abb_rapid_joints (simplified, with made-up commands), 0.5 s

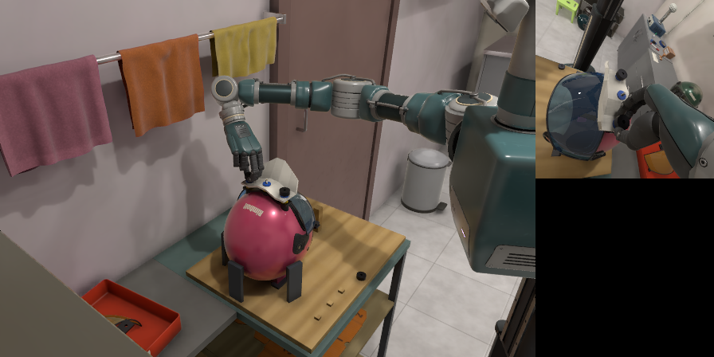R joints 77 51 -73 59 112 -109 -116, 535 -328 1085, 1 1 -100, -63 78 0, 19, tips 15 30 124, 24 63 124, 6 65 125, -10 43 56, -22 42 51. Torso joints 821. Base. Camera 330 646 1639, 14 -86 -50, -99 -16 0
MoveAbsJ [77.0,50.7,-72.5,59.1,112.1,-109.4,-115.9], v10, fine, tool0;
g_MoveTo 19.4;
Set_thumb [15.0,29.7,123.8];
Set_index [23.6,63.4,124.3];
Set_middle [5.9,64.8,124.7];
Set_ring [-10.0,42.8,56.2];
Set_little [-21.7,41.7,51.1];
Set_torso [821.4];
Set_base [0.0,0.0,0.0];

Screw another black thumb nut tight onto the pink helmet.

MoveAbsJ [70.1,65.7,-68.2,77.5,116.8,-79.8,-74.4], v150, fine, tool0;
g_MoveTo 4.3;
Set_thumb [15.1,43.9,119.7];
Set_index [23.0,59.3,123.3];
Set_middle [5.9,55.2,120.8];
Set_ring [-10.3,42.8,56.0];
Set_little [-21.4,41.6,51.0];
Set_base [0.1,0.0,0.0];
